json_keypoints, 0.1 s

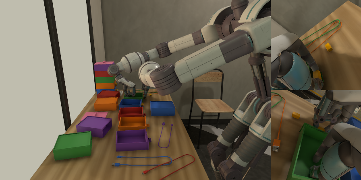R 677 -358 24, -1 -1 -100, -97 24 1, 2, tips 22 42 153, 24 75 155, 9 54 93. L 558 -356 46, 12 -2 -99, -9 100 -4, 10, tips 21 -36 152, 24 -77 154, 9 -55 79. Base. Camera 591 970 509, 3 -95 -31, -100 -2 -3
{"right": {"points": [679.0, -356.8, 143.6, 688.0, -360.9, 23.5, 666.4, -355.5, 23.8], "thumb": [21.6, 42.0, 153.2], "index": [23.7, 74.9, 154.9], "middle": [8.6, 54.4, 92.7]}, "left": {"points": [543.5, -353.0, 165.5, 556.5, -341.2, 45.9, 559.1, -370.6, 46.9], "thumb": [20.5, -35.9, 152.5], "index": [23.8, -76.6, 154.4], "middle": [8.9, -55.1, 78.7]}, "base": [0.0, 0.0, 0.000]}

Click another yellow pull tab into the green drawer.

{"right": {"points": [679.1, -357.1, 140.5, 688.9, -361.1, 20.4, 665.4, -355.2, 20.7], "thumb": [21.8, 40.6, 153.6], "index": [22.9, 75.4, 155.0], "middle": [8.5, 54.5, 93.1]}, "left": {"points": [545.6, -353.2, 161.5, 559.2, -346.3, 42.0, 561.0, -366.2, 42.8], "thumb": [29.3, -82.4, 131.1], "index": [32.5, -31.4, 129.8], "middle": [8.9, -55.2, 78.7]}}
